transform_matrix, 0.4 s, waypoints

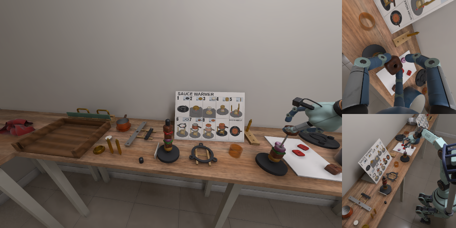R 477 -270 223, 64 0 -77, 38 -87 31, 36, tips 0 -28 146, 21 12 145, -23 14 146. Base. Camera 100 210 478, 88 0 -47, 0 -100 0
matrix: 0.668 0.383 0.638 0.477 0.495 -0.869 0.003 -0.270 0.555 0.314 -0.770 0.223; gripper: 0.036; thumb: 0.000 -0.028 0.146; index: 0.021 0.012 0.145; middle: -0.023 0.014 0.146
base: 0.000 0.000 0.000

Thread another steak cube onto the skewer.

matrix: 0.668 0.383 0.638 0.478 0.495 -0.869 0.003 -0.270 0.555 0.314 -0.770 0.177; gripper: 0.022; thumb: 0.000 -0.025 0.145; index: 0.020 0.012 0.145; middle: -0.021 0.010 0.145
